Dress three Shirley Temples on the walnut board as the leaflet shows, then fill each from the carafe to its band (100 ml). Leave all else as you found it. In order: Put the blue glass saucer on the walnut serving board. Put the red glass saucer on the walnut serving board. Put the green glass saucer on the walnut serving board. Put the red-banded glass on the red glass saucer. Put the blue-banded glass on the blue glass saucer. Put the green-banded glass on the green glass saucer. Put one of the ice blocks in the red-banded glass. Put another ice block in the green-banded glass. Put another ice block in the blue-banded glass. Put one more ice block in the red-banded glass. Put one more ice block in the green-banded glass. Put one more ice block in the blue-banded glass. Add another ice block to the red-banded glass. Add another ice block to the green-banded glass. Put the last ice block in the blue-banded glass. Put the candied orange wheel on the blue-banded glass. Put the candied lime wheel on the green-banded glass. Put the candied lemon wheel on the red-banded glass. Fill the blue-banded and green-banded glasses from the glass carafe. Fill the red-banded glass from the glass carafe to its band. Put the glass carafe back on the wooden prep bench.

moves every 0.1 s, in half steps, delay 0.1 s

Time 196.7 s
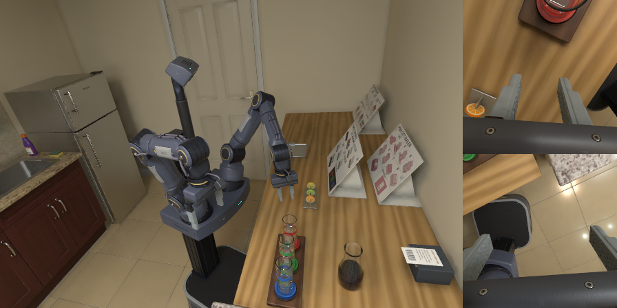C529 R464639412500600500441500420110e410595467 L538696494507599492401506492040e525603569

L521510615496480498500
L521510617496480498500
L520508613496480496500
L523510617496478496500
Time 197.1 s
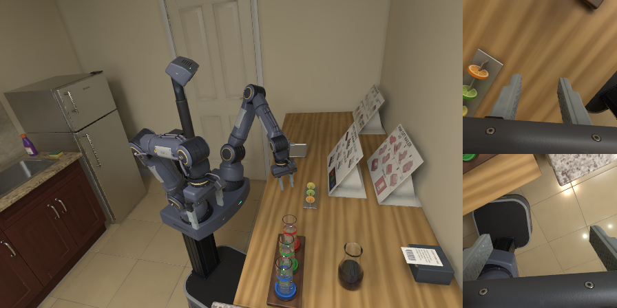C529 R464639412500600500441500420110e410595467 L542698517510599490403508477040e515598586

L521510619496478496500
L521510615496480496500
L521508615496478496500
L521508615496478498500
